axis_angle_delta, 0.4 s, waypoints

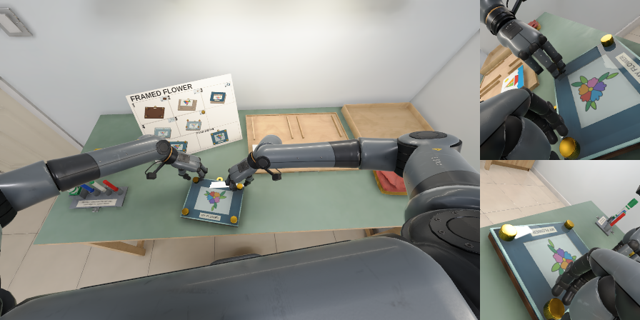R 426 -60 805, 2 0 -100, -12 99 0, 28, tips 17 24 123, 26 69 125, 6 68 124, -13 41 59. L 488 119 810, -1 2 -100, 8 100 2, 29, tips 17 -24 124, 26 -69 124, 6 -70 124, -13 -41 63. Base. Head -9 57. Camera 120 -11 1469, 54 -8 -84, -16 -99 0

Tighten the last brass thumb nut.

right position: 0.0 0.2 0.1; rotation: -0.01 0.02 1.00 35.7; gripper: 3.0; thumb: 0.0 0.0 0.0; index: 0.0 0.1 0.0; middle: 0.0 0.2 0.0; ring: 0.0 -0.1 0.7
left position: -0.2 0.1 -0.1; rotation: -0.02 0.00 1.00 32.4; gripper: 2.9; thumb: 0.0 0.0 0.0; index: 0.0 0.0 0.0; middle: 0.0 0.0 0.1; ring: 0.0 0.1 0.4
base: 0.0 0.0 -0.1
